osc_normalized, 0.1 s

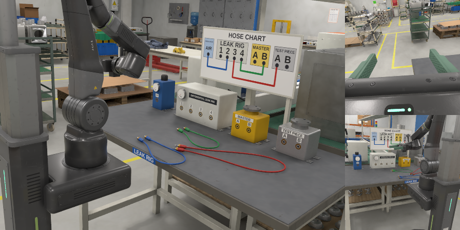R 266 239 322, 0 99 -11, 100 0 -2, 110. Base. Camera -491 -1040 549, 65 71 -28, 75 -66 5

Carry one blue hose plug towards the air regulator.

[0.051, -0.085, -0.073, -0.058, -0.014, -0.058, -0.33, 0.000, 0.000, 0.000]
